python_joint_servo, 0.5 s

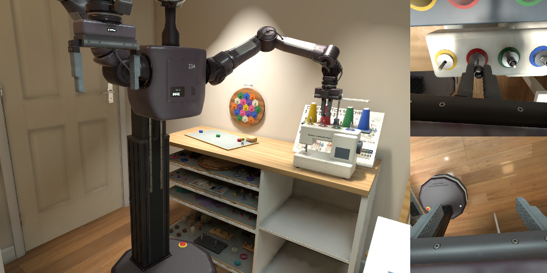R joints -2 143 5 96 -84 53 103, 399 -432 1201, 0 0 -100, 0 -100 0, 110. L joints -30 128 -4 68 -65 44 -1, 434 627 1035, 0 1 -100, 100 3 0, 12. Torso joints 717. Base. Camera 959 -711 1251, -68 69 -25, 71 71 3
right.servo_j([-0.028, 2.498, 0.090, 1.684, -1.461, 0.924, 1.798])
right.gripper.move(0.110)
left.servo_j([-0.520, 2.239, -0.067, 1.179, -1.141, 0.773, -0.023])
left.gripper.move(0.012)
torso.move(0.717)
base.move(0.000, 0.000, 0.000)

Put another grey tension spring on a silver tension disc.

right.servo_j([-0.030, 2.499, 0.090, 1.682, -1.460, 0.924, 1.798])
left.servo_j([-0.505, 2.228, -0.070, 1.198, -1.140, 0.754, -0.018])
left.gripper.move(0.010)
